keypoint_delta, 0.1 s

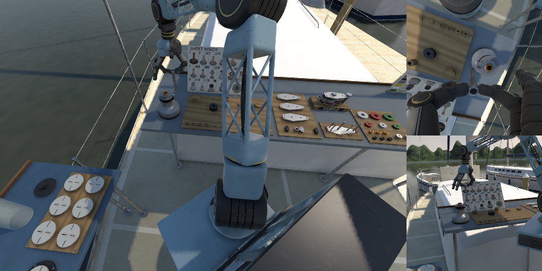R -164 497 809, -3 100 0, -99 -3 -17, 16, tips 0 -22 157, 30 95 176, 0 17 159, -30 96 175. Base. Camera 770, 0 79 61, 100 0 0

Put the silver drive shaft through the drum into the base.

R459497490485500498514501503t500512494i500500500m500480489r500500500 B500500500
